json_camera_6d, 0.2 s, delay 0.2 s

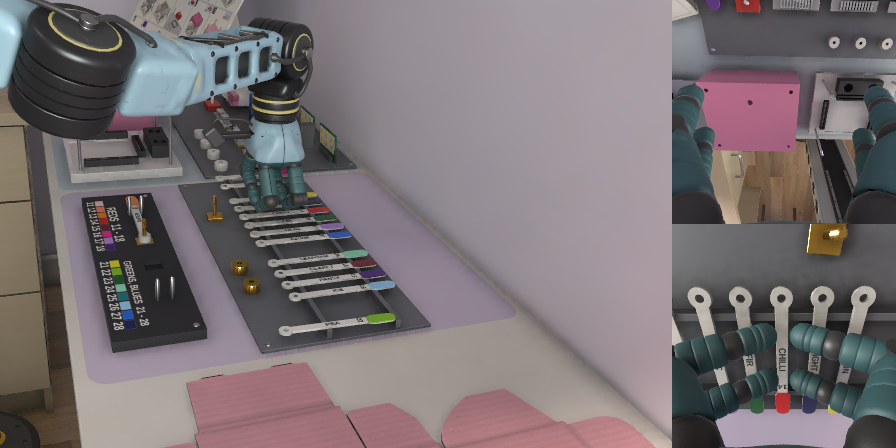R -87 -14 993, -8 90 42, -37 -42 83, 7, tips 19 -12 109, 19 12 109, -19 12 109, -19 -12 109. L -273 -400 1240, -8 90 43, 38 42 -82, 112, tips 19 66 131, 19 -66 131, -19 -66 131, -19 66 131. Base. Camera 1216, 8 -90 -43
{"right": {"position": [-0.087, -0.014, 0.993], "rotation": [-0.925, 0.094, -0.368, -0.372, -0.421, 0.827], "gripper": 0.007, "thumb": [0.019, -0.012, 0.109], "index": [0.019, 0.012, 0.109], "middle": [-0.019, 0.012, 0.109], "ring": [-0.019, -0.012, 0.109]}, "left": {"position": [-0.273, -0.400, 1.240], "rotation": [0.921, -0.096, 0.378, 0.381, 0.424, -0.822], "gripper": 0.112, "thumb": [0.019, 0.066, 0.131], "index": [0.019, -0.066, 0.131], "middle": [-0.019, -0.066, 0.131], "ring": [-0.019, 0.066, 0.131]}, "base": [0.000, 0.000, 0.000]}

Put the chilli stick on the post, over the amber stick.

{"right": {"position": [-0.087, -0.010, 0.995], "rotation": [-0.926, 0.098, -0.365, -0.371, -0.420, 0.828], "gripper": 0.007, "thumb": [0.019, -0.012, 0.109], "index": [0.019, 0.011, 0.109], "middle": [-0.019, 0.012, 0.109], "ring": [-0.019, -0.012, 0.109]}, "left": {"position": [-0.273, -0.400, 1.240], "rotation": [0.921, -0.096, 0.378, 0.381, 0.425, -0.821], "gripper": 0.112, "thumb": [0.019, 0.066, 0.131], "index": [0.019, -0.066, 0.131], "middle": [-0.019, -0.066, 0.131], "ring": [-0.019, 0.066, 0.131]}, "base": [0.000, 0.000, 0.000]}
